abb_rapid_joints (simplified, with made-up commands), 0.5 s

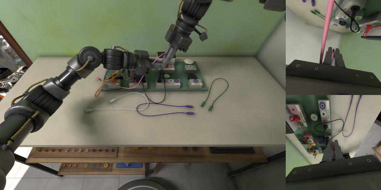R joints 113 16 -108 74 -68 38 53, 601 -95 201, -7 34 -94, -98 -21 0, 11. L joints 60 17 -50 91 -47 -1 61, 598 -81 178, 20 -94 -26, 98 20 0, 11. Torso joints 645. Base. Camera 128 1 536, 64 0 -77, 0 -100 0
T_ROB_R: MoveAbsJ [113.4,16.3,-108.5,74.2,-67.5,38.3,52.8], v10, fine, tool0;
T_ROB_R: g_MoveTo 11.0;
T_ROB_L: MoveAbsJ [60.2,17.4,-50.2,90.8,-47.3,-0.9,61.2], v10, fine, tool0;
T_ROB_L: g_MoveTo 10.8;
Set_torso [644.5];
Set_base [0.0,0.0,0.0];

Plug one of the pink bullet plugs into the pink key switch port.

T_ROB_R: g_MoveTo 0.5;
T_ROB_L: MoveAbsJ [60.0,17.4,-50.2,91.1,-47.1,-1.5,61.5], v10, fine, tool0;
T_ROB_L: g_MoveTo 23.8;
